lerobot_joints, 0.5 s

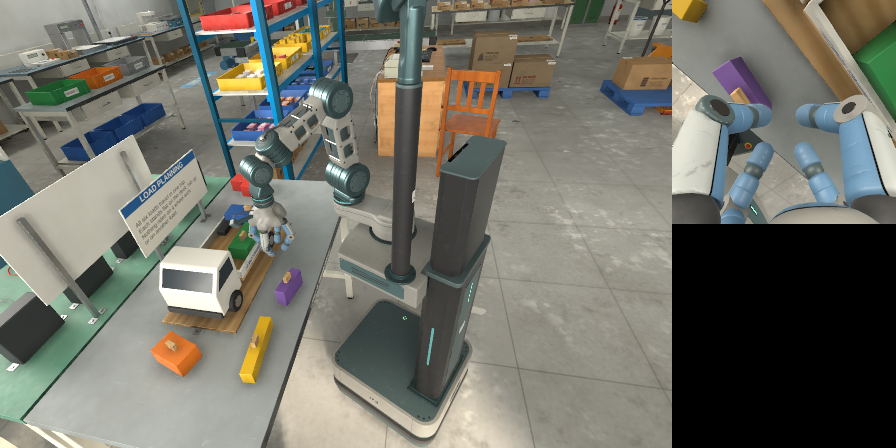R joints -5 -71 1 122 1 58 136, 302 305 163, 1 0 -100, 49 -87 1, 40, tips 0 -29 157, 29 0 157, 0 29 158, -29 0 157. Torso joints 574. Base. Camera -389 789 848, 53 -59 -61, -79 -61 -8
{"j1.pos": -5.2, "j2.pos": -70.8, "j3.pos": 0.8, "j4.pos": 121.7, "j5.pos": 1.1, "j6.pos": 57.6, "j7.pos": 135.9, "grip.pos": 25, "thumb_x.pos": 0.0, "thumb_y.pos": -29.3, "thumb_z.pos": 157.5, "index_x.pos": 29.4, "index_y.pos": 0.0, "index_z.pos": 157.3, "middle_x.pos": 0.0, "middle_y.pos": 29.2, "middle_z.pos": 157.5, "ring_x.pos": -29.5, "ring_y.pos": 0.0, "ring_z.pos": 157.5, "t1.pos": 574.0, "forward.pos": 0.0, "left.pos": 0.0, "turn_left.pos": 0.0}

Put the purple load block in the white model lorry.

{"j1.pos": -12.4, "j2.pos": -73.9, "j3.pos": 5.7, "j4.pos": 127.5, "j5.pos": 0.4, "j6.pos": 46.9, "j7.pos": 161.9, "grip.pos": 25, "thumb_x.pos": 0.0, "thumb_y.pos": -28.6, "thumb_z.pos": 156.8, "index_x.pos": 29.5, "index_y.pos": 0.0, "index_z.pos": 157.3, "middle_x.pos": 0.0, "middle_y.pos": 29.5, "middle_z.pos": 157.6, "ring_x.pos": -29.5, "ring_y.pos": 0.0, "ring_z.pos": 157.2, "t1.pos": 574.0, "forward.pos": 0.1, "left.pos": 0.0, "turn_left.pos": 0.0}
